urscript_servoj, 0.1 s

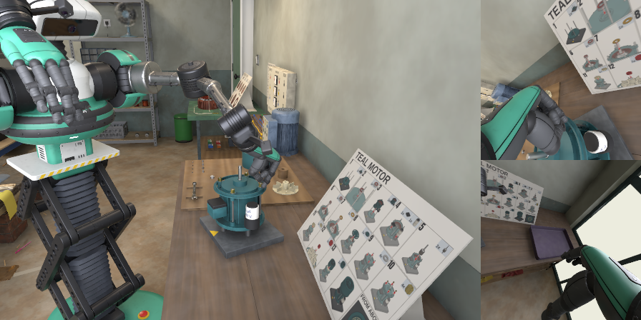R joints 109 61 -70 114 -99 95 -129, 461 -213 424, 0 0 -100, 100 0 0, 96, tips 15 -12 123, 21 106 124, 4 106 125, -13 107 122, -28 104 102. L joints 99 15 -109 52 72 -99 104, 613 212 172, -17 7 -98, -32 -95 -1, 0, tips 21 -44 80, 17 -48 124, 6 -44 74, -10 -40 67, -22 -39 60. Torso joints 307. Base. Camera 1042 -465 539, -56 75 -35, 80 60 0
servoj([1.9060, 1.0583, -1.2257, 1.9816, -1.7301, 1.6576, -2.2552]) # right
rq_move(0) # right
set_thumb([0.015, -0.012, 0.123]) # right
set_index([0.021, 0.106, 0.124]) # right
set_middle([0.004, 0.106, 0.125]) # right
set_ring([-0.013, 0.107, 0.122]) # right
set_little([-0.028, 0.104, 0.102]) # right
servoj([1.7197, 0.2590, -1.9081, 0.9151, 1.2514, -1.7246, 1.8123]) # left
rq_move(255) # left
set_thumb([0.021, -0.044, 0.080]) # left
set_index([0.017, -0.048, 0.124]) # left
set_middle([0.006, -0.044, 0.074]) # left
set_ring([-0.010, -0.040, 0.067]) # left
set_little([-0.022, -0.039, 0.060]) # left
set_torso([0.307])
set_base([0.000, 0.000, 0.0000])

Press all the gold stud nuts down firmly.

servoj([1.9108, 1.0630, -1.2213, 1.9947, -1.7256, 1.6634, -2.2477]) # right
servoj([1.7659, 0.3538, -1.9389, 1.1037, 1.2794, -1.7381, 1.8989]) # left
set_thumb([0.022, -0.044, 0.080]) # left
set_index([0.017, -0.047, 0.124]) # left
set_base([0.000, 0.000, -0.0019])
